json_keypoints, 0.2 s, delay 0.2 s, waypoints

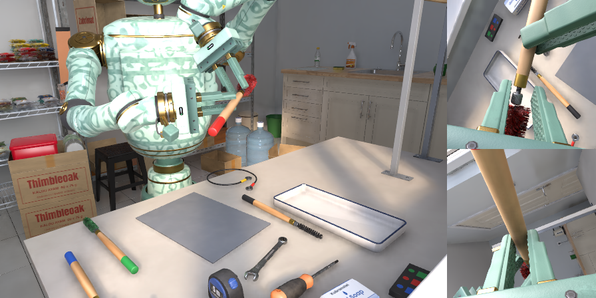R 605 103 340, 9 99 6, -20 7 -98, 15. L 555 135 363, 45 36 -82, -53 -64 -56, 24. Base. Camera 1294 -78 462, -93 22 -31, 24 97 -2
{"right": {"points": [594.7, -15.9, 333.6, 609.1, 102.2, 357.6, 601.9, 104.8, 323.3]}, "left": {"points": [501.3, 92.1, 461.7, 543.5, 120.7, 350.9, 566.5, 148.7, 375.6]}, "base": [0.0, 0.0, 0.000]}

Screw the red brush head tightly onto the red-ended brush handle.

{"right": {"points": [595.9, -15.2, 334.9, 607.9, 103.7, 350.3, 603.7, 104.9, 330.8]}, "left": {"points": [556.8, 173.9, 479.3, 551.8, 125.5, 367.6, 571.9, 162.3, 358.9]}, "base": [-0.2, 0.4, 0.000]}
